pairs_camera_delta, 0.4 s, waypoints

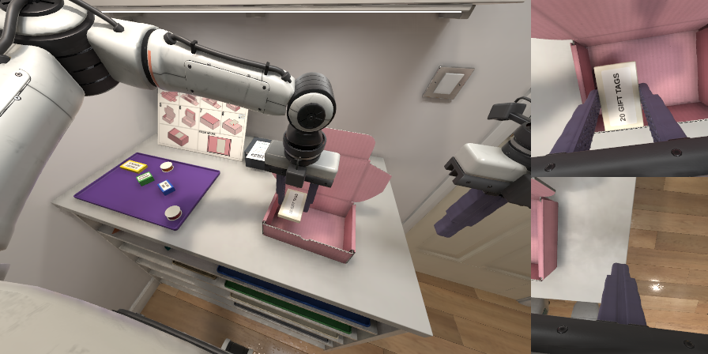R 346 99 340, 0 73 68, 94 24 -26, 0. L 71 63 443, 4 64 77, 93 25 -25, 54. Base. Head 17 43. Camera 451, 0 -73 -68

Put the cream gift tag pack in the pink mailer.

R: position x=+0 y=+0 z=+0 rotation rx=+0.0 ry=-0.1 rz=+0.1 | L: position x=+85 y=+31 z=+2 rotation rx=-0.1 ry=-0.3 rz=-1.4 grip=-8 | base forward=+0 left=+0 turn_left=+0.0 | head pan=-0.1 tilt=+0.0
